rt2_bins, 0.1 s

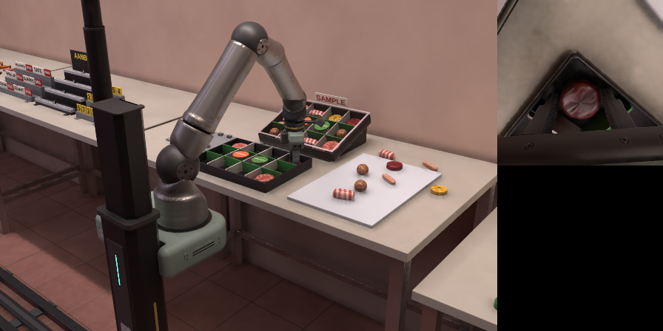R 535 4 20, 0 0 -100, -66 -75 1, 56. Base. Camera -831 -1109 762, 66 64 -39, 69 -72 -3

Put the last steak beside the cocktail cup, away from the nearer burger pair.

0 128 128 132 128 128 128 126 128 128 128
